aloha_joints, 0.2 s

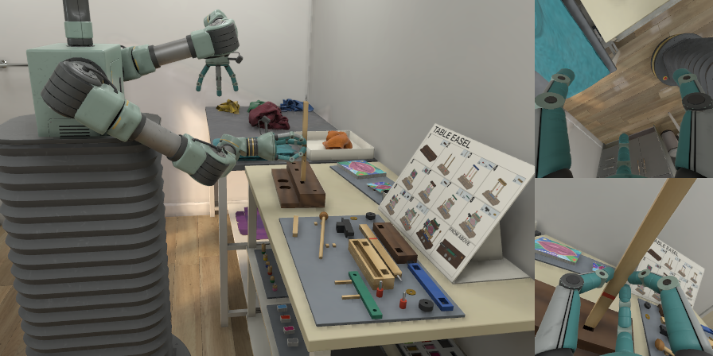R joints 54 -10 -85 69 -10 -97 -147, 651 132 183, 100 -4 3, -4 -100 -2, 18, tips 0 -23 146, 11 8 143, -11 8 143. L joints 105 -8 82 102 -66 -119 35, 399 471 313, 0 0 -100, 0 -100 0, 142, tips 0 82 147, 71 -41 147, -71 -41 147. Torso joints 390. Base. Camera 301 -1267 571, 16 93 -33, 99 -16 2
[1.831, -0.148, 1.432, 1.785, -1.154, -2.077, 0.603, 1.00, 0.000, 0.082, 0.147, 0.071, -0.041, 0.147, -0.071, -0.041, 0.147, 0.949, -0.169, -1.483, 1.205, -0.171, -1.685, -2.558, 0.13, 0.000, -0.023, 0.146, 0.011, 0.008, 0.143, -0.011, 0.008, 0.143, 0.390, 0.000, 0.000, 0.000]

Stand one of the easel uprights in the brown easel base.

[1.831, -0.148, 1.432, 1.786, -1.154, -2.077, 0.603, 1.00, 0.000, 0.082, 0.147, 0.071, -0.041, 0.147, -0.071, -0.041, 0.147, 0.944, -0.168, -1.484, 1.207, -0.173, -1.688, -2.556, 0.02, 0.000, -0.004, 0.137, 0.014, -0.004, 0.141, -0.011, -0.005, 0.140, 0.390, 0.000, 0.000, 0.000]
